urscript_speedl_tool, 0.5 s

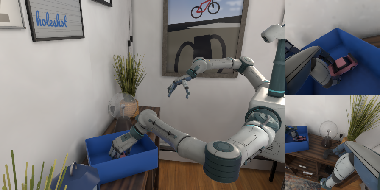R 201 351 1029, -13 90 -42, -95 0 31, 90, tips 15 -5 122, 21 99 120, 4 100 123, -13 101 120, -28 98 100. L -112 527 718, -15 97 17, 93 8 37, 38, tips 15 -16 122, 21 -68 123, 4 -69 123, -13 -68 119, -28 -64 108. Camera 565, 0 32 95, 100 1 0

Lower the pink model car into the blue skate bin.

speedl(in_tool([0.000, 0.000, 0.000, 0.00, 0.00, 0.00]), a=5) # right
rq_move(9) # right
set_thumb([0.000, 0.000, 0.000]) # right
set_index([0.000, 0.000, 0.000]) # right
set_middle([0.000, 0.000, 0.000]) # right
set_ring([0.000, 0.000, 0.000]) # right
set_little([0.000, 0.000, 0.000]) # right
speedl(in_tool([-0.006, 0.002, 0.032, 0.00, 0.00, 0.00]), a=5) # left
rq_move(193) # left
set_thumb([0.002, 0.000, 0.000]) # left
set_index([-0.001, 0.000, 0.002]) # left
set_middle([0.000, 0.000, 0.000]) # left
set_ring([0.000, 0.000, 0.000]) # left
set_little([0.000, 0.000, 0.000]) # left
